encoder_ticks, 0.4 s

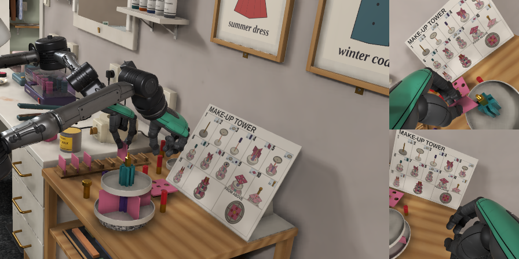R joints 140 79 -109 106 -78 64 -153, 538 -299 1029, -3 30 -95, 99 10 0, 13, tips 15 33 124, 24 61 125, 6 61 125, -10 40 66, -22 39 59. L joints 114 13 -90 103 61 -95 98, 510 -66 954, 7 -1 -100, -98 -18 -6, 0, tips 15 -39 124, 24 -53 126, 6 -53 125, -10 -43 56, -22 -42 50. Torso joints 169. Base. Camera 171 -1254 1432, 40 86 -32, 92 -38 11
3643,2941,803,3251,1159,2778,312,13,15,33,124,24,61,125,6,61,125,-10,40,66,-22,39,59,3346,2200,1024,3218,2740,962,3166,0,15,-39,124,24,-53,126,6,-53,125,-10,-43,56,-22,-42,50,169,0,0,2048

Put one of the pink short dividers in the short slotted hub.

3643,2941,803,3251,1159,2778,312,13,15,33,125,24,61,125,7,61,125,-10,40,66,-22,39,60,3333,2203,1011,3228,2721,971,3176,0,18,-56,118,22,-43,122,5,-45,121,-10,-43,56,-21,-41,51,169,0,0,2048
